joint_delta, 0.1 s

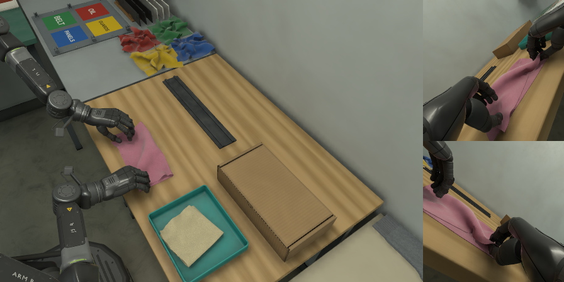R joints 32 33 -85 114 -37 -81 93, 417 -73 11, 57 0 -82, 82 0 57, 0, tips 16 47 121, 22 57 125, 4 55 124, -13 52 122, -28 54 110. L joints 71 51 -115 113 -22 -34 101, 442 113 24, 34 -23 -91, -76 51 -41, 27, tips 15 -26 124, 21 -68 126, 4 -69 125, -13 -69 122, -28 -71 109. Torso joints 367. Base. Camera 298 -649 841, 36 55 -76, 84 -54 0

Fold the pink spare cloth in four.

R499500499497502502501500t501511495i499488495m500496499l500500500 L499506501499496506501506t497506501i500500500m500500500r500499500l500499500 B500500500
